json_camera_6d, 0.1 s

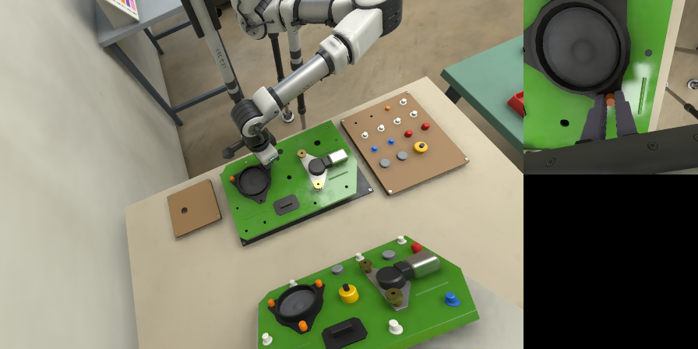R 14 -37 741, 19 40 90, -57 -70 43, 13. Base. Camera 705, -20 -39 -90
{"arm": {"position": [0.014, -0.037, 0.741], "rotation": [-0.802, 0.591, -0.089, -0.565, -0.703, 0.432], "gripper": 0.013}, "base": [0.000, 0.000, 0.000]}

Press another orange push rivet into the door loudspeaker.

{"arm": {"position": [0.014, -0.038, 0.741], "rotation": [-0.802, 0.591, -0.088, -0.566, -0.703, 0.431], "gripper": 0.023}, "base": [0.000, 0.000, 0.000]}
